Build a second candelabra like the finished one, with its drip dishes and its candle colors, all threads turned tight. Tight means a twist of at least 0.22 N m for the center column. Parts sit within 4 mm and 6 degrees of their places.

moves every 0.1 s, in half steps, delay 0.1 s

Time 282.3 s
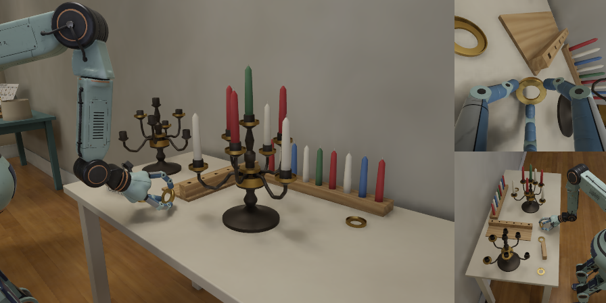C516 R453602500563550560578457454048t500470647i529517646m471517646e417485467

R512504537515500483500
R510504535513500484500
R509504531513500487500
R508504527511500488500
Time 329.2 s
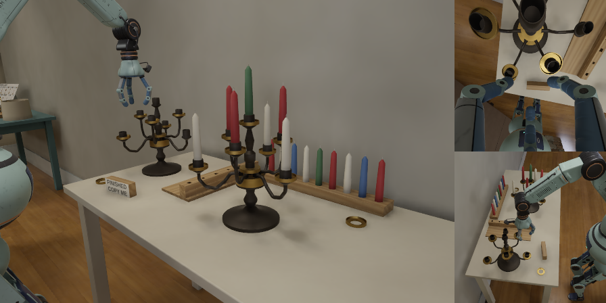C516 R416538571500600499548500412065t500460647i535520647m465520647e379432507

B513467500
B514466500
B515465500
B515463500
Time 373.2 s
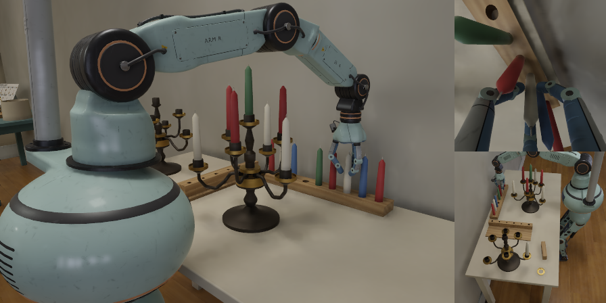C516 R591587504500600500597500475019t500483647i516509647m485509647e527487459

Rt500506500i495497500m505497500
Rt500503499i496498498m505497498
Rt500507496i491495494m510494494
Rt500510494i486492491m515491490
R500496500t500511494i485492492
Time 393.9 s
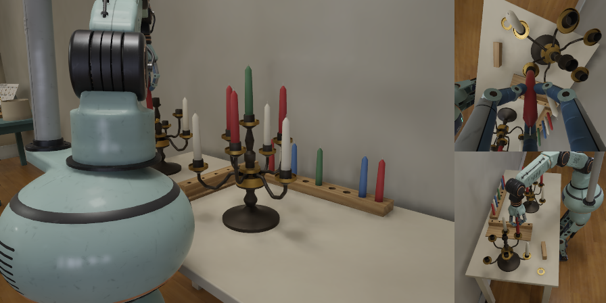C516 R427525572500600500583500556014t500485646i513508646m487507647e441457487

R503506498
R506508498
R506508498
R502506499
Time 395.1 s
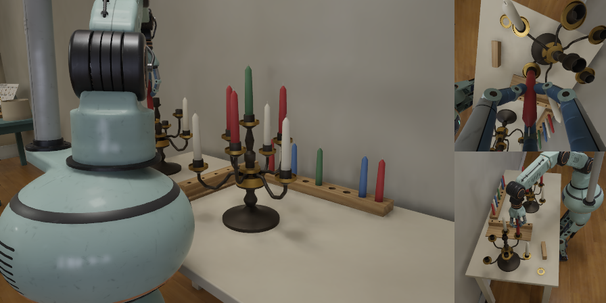C516 R428531571500600500583500556014t500485646i513508646m487508647e442456486

R501508494
R501506494
R501506494
R501506494
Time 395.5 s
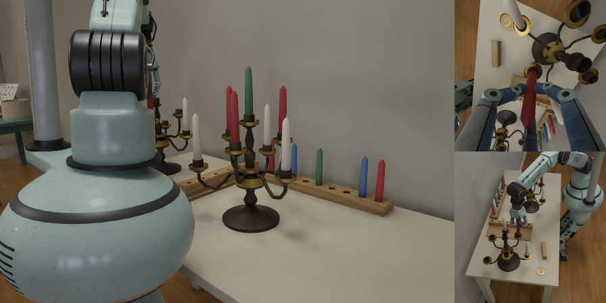C516 R428532570500600500583500556014t500485646i513507646m487508647e442455485

R500506497
R500500500
hold
hold
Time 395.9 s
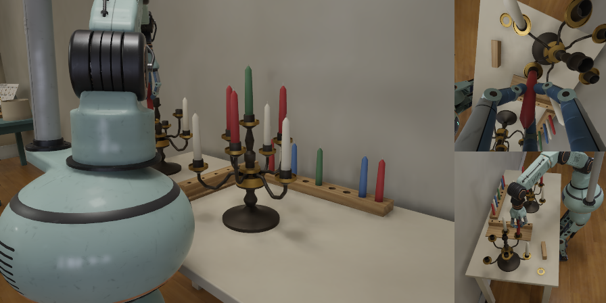C516 R428533570500600500583500556014t500485646i513507646m487508647e442455485

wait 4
R500500500
R500502503
R500504503
R500504500
R500504500500498500500
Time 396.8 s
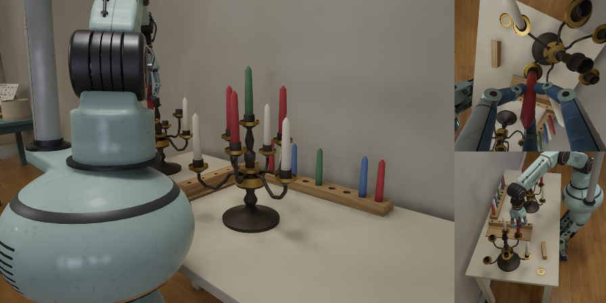C516 R428533570500600500583500556014t500485646i513507646m487508647e442456486

R500504500
R500504500
R500504500
hold
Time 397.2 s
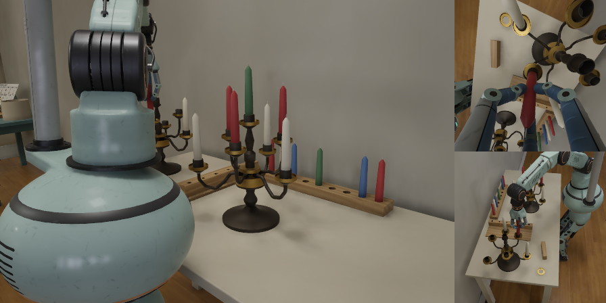C516 R428534570500600500582500557014t500485646i513507646m487507647e442456486

R500500500
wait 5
Rt500508496i490495495m510494494
Rt500502499i497499499m503498499
Rt500499500i501501500m499501500
Rt500497500i503501500m497502500
Rt500495500i504502500m495503500
Rt500488500i510506500m489506499
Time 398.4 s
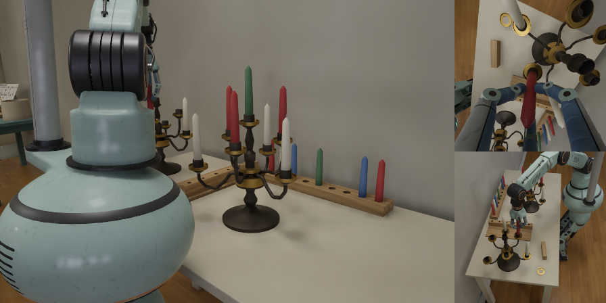C516 R428534570500600500582500557019t500483647i516509646m485509647e442456486

Rt500491500m491505499
Ri506504500m494503499
Ri502501500m498501500
hold
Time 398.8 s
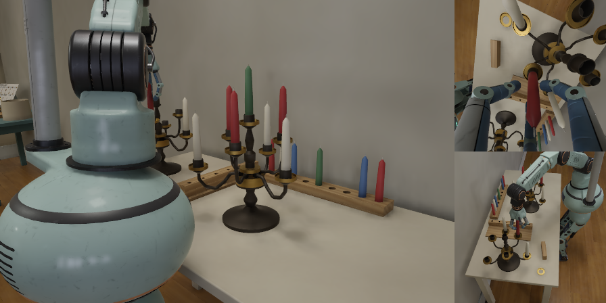C516 R428534570500600500582500557039t500473647i524514646m476514646e442456486

R500498500t500501500
R502490499t500504499i495497499m505497499
R500480500t500501500i499500500m501500500
R500464500t500504498i495497498m505497498
R500450500t500499500i500500501m500500501
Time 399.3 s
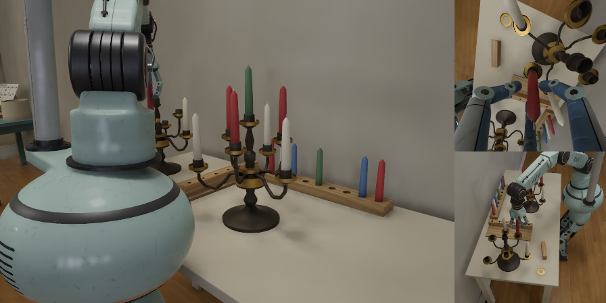C516 R428531570500600500582500557034t500475646i522513646m478513646e442455485

R500436500t500504499i495497498m505497498
R502428499t500507498i491495496m509495496
R513434494t500510496i488493494m512493494
R532448489t500497501i504502502m496502502
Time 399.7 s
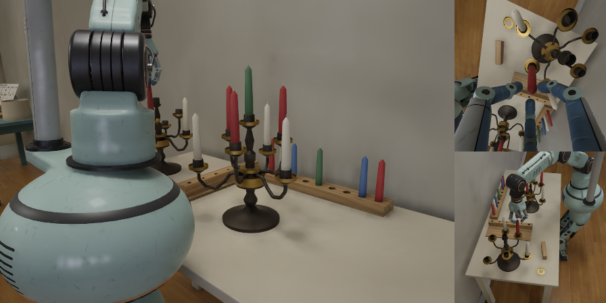C516 R428517570500600500582500557021t500481644i515509643m485509643e443452483

R557472482498502501500t500493503
R578494476
R599512470
R609524464500502500500
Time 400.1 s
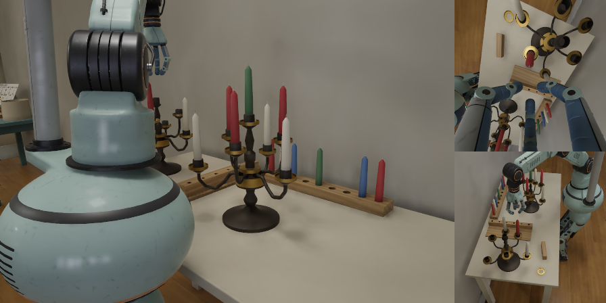C516 R442512565499600500583500556031t500476646i520512646m480512646e451444478

R618530462
R620532461
R618532462
R617530463499502498500
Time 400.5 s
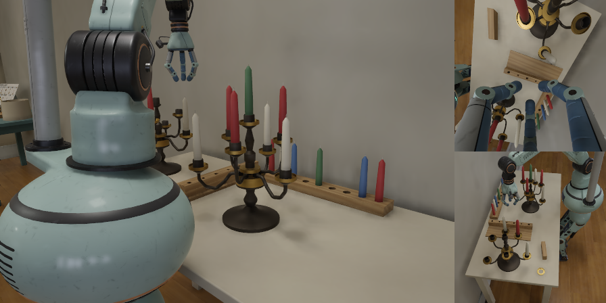C516 R468519557499600500583501555033t500475647i521512646m479512646e463438472

R618530462
R618532462
R615532462
R618532462499502498500
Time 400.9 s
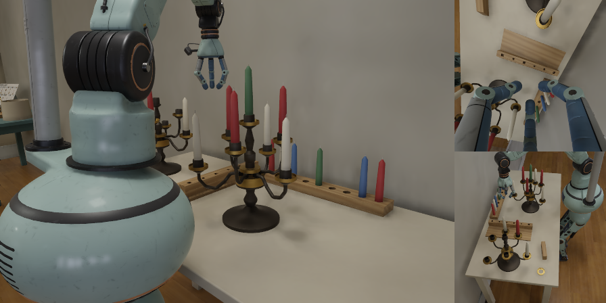C516 R493525549499600500584501555033t500475647i521512646m479512646e474438468

R618532459
R617532458500502500500
R613532453
R611532450
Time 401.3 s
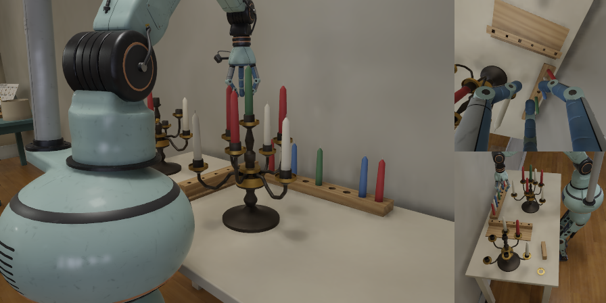C516 R519532540499600500584501554033t500475647i521512646m479512646e486441466

R607530445500502497500
R608530437
R606532434
R604532435500502500500
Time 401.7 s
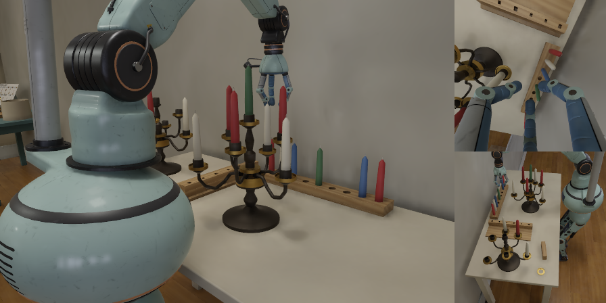C516 R543539527499600500585500553033t500475647i521512646m479512646e497444462

R604532435
R604534435499502498500
R606532434
R604530435
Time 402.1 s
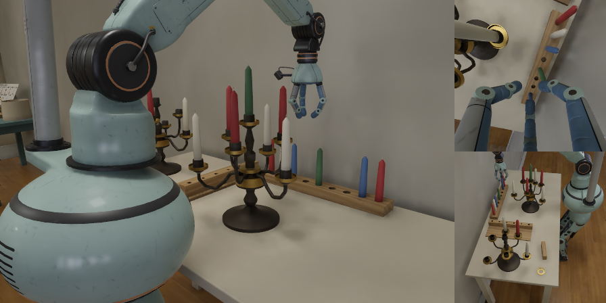C516 R566546513499600500586501552033t500475647i521512646m479512646e510451458

R604532435499502498500
R606534434
R604534435500502500500
R599534439
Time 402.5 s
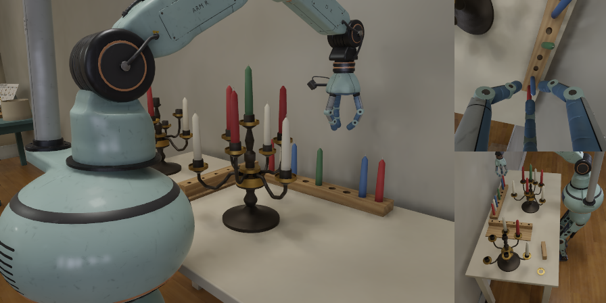C516 R589553498499600500586501551033t500475647i521512646m479512646e523464452

R584538448
R567542459500502497500
R547544473
R526540484
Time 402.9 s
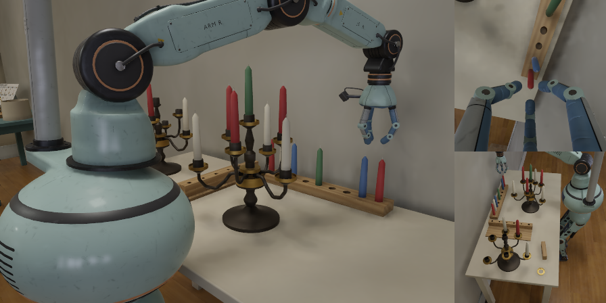C516 R606562487499600500587501550033t500475647i521512646m479512646e532480448

R511530494
R504518499
R500508500
hold
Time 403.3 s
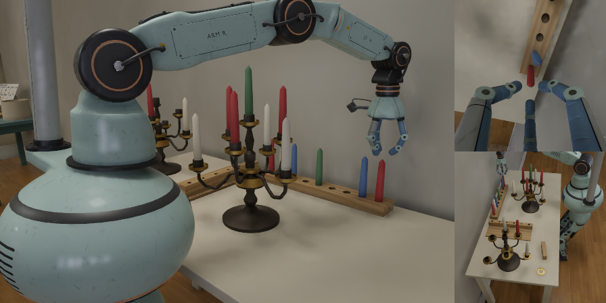C516 R608567486500600500587500550033t500475647i521512646m479512646e533484448

R500500500
hold
R500502500
R500510500
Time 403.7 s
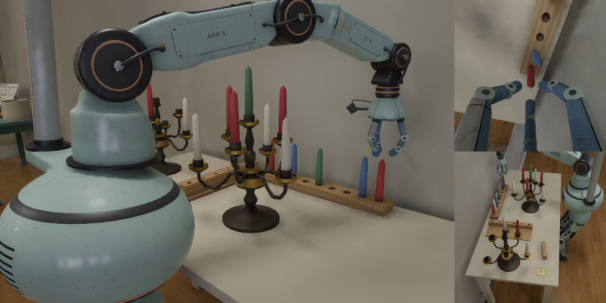C516 R608568486500600500587500550033t500475647i521512646m479512646e533484448

R501520502
R501540502
R501558502
R500566500
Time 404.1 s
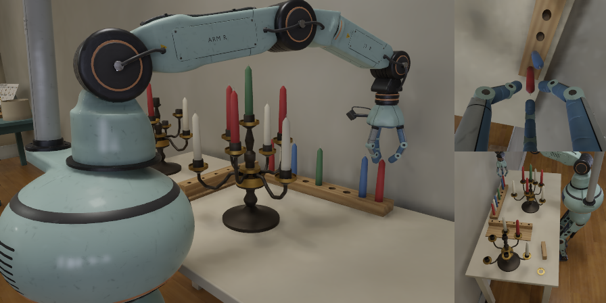C516 R608576486500600500587500550033t500475647i521512646m479512646e534490449

R500564500
R500548500
R500532500
R500516500
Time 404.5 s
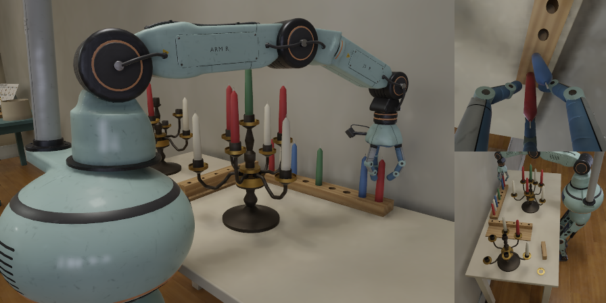C516 R608587486500600500587500550033t500475647i521512646m479512646e535498449

hold
hold
Rt500505500i496498500m504498500
hold
Rt500505500m504498500
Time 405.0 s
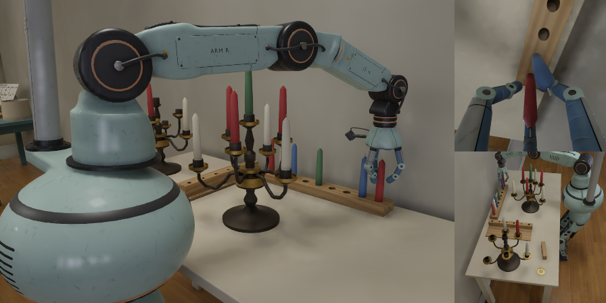C516 R608587486500600500587500550027t500479647i519511646m481511646e535498449

Rt500505500i496498500m504498500
Rt500505500i496498500m504498500
Rt500505500i496498500m504498500
Rt500505500i496498500m504497500
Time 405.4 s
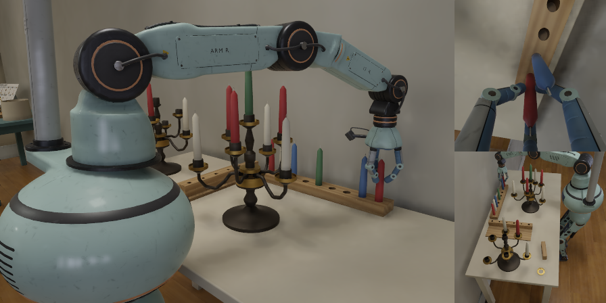C516 R608587486500600500587500550018t500484647i515509647m485509647e535498449

Rt500501500i499500500m501499500
Rt500504498i495497497m506496497
Rt500508495i489493493m511493493
R500498500t500511494i486492492m514492491
R500490500i487493493m513492492
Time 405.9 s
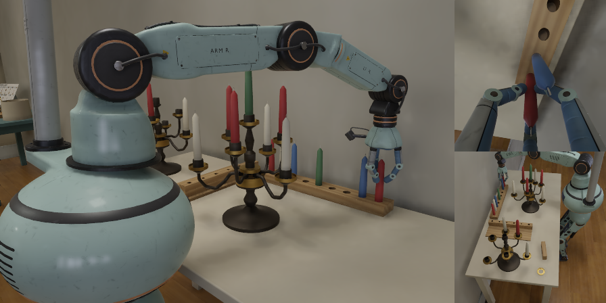C516 R608587486500600500587500550015t500486646i514508646m486508646e535498449

R500480500
R501466502
R500456500
R500450500
